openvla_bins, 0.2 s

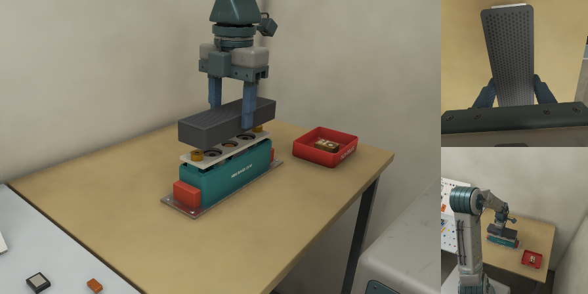R 18 -54 631, -2 91 41, 77 28 -58, 59. Camera 1138, 2 -91 -41

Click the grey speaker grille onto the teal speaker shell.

128 129 130 128 128 128 111
